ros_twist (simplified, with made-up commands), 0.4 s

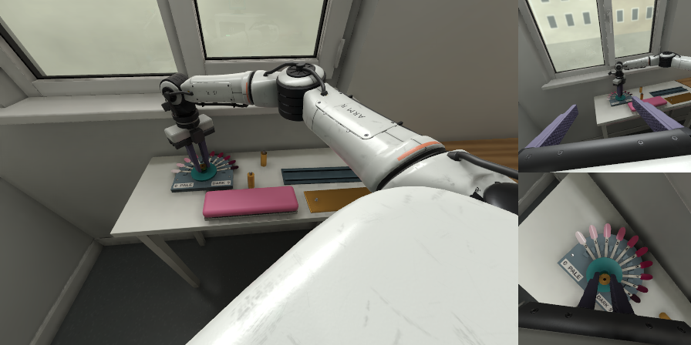R 608 -184 52, 0 -1 -100, 10 -100 1, 25. L 327 237 367, 70 -64 -33, -67 -74 2, 128. Base. Head -40 45. Camera 133 -52 467, 55 -45 -71, -64 -77 0

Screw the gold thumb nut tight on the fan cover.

right_twist: {linear: {x: 0.001, y: 0.000, z: -0.001}, angular: {x: 0.00, y: 0.00, z: 0.00}}
right_gripper: {position: 0.035}
left_twist: {linear: {x: 0.000, y: 0.000, z: 0.000}, angular: {x: 0.00, y: 0.00, z: 0.00}}
left_gripper: {position: 0.128}
cmd_vel: {linear: {x: 0.000, y: 0.000}, angular: {z: 0.000}}
head: {pan: 0.00, tilt: 0.00}
